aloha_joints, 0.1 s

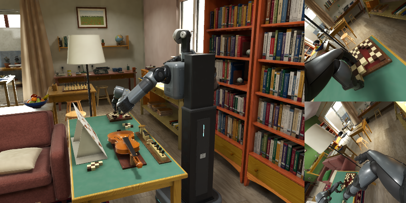R joints 28 42 10 129 83 -83 87, 518 -130 461, -11 94 -33, 95 0 -30, 96, tips 17 -13 122, 29 106 124, 6 107 125, -18 107 121. L joints -10 55 -6 121 36 -61 27, 500 368 91, -1 0 -100, -100 3 1, 57, tips 17 -8 124, 27 -82 125, 6 -82 124, -13 -41 58. Torso joints 626. Camera -1361 962 661, 87 -43 -25, -45 -89 -2
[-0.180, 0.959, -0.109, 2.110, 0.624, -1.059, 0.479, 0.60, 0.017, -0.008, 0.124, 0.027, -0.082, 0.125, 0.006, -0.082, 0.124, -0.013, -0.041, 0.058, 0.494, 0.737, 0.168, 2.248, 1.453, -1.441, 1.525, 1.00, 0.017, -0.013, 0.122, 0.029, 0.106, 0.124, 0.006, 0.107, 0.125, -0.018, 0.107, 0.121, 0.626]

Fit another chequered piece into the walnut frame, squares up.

[-0.032, 0.836, -0.208, 2.068, 0.355, -1.278, 0.819, 0.44, 0.018, -0.025, 0.123, 0.026, -0.075, 0.124, 0.006, -0.073, 0.123, -0.013, -0.042, 0.057, 0.494, 0.737, 0.168, 2.246, 1.453, -1.441, 1.524, 1.00, 0.017, -0.013, 0.122, 0.029, 0.106, 0.124, 0.006, 0.107, 0.125, -0.018, 0.107, 0.121, 0.626]
